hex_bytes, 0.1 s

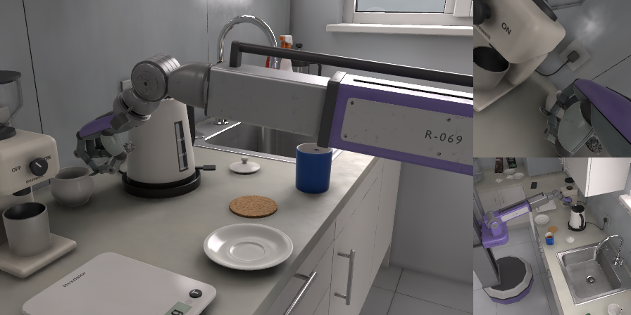R -255 306 786, -9 99 11, -93 -12 36, 0, tips 17 38 104, 19 54 103, 7 33 75, -8 29 68, -17 31 60. Camera 407, 0 33 94, 100 0 0

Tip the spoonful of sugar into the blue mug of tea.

79D7657E27F67D58E5FFF800800800800800800800800800800800800800800800
